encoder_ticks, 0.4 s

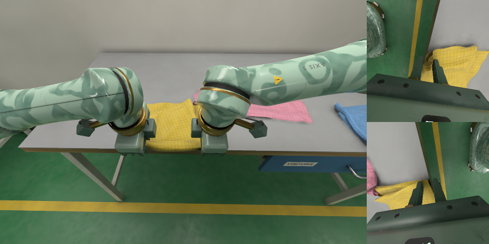R joints 123 25 -101 122 -124 95 159, 478 -60 169, 20 2 -98, -98 2 -20, 24. L joints 99 34 -76 127 119 -127 44, 481 106 169, 21 -1 -98, 98 -1 21, 24. Torso joints 125. Base. Head 0 48. Camera 252 0 515, 67 0 -74, 0 -100 0
3449,2337,903,3440,642,3134,3862,24,3172,2430,1186,3493,3407,601,2547,24,125,0,0,2048,2048,2595

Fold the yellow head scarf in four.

3450,2338,905,3453,640,3139,3874,24,3178,2434,1181,3508,3411,603,2558,24,125,0,0,2048,2048,2595
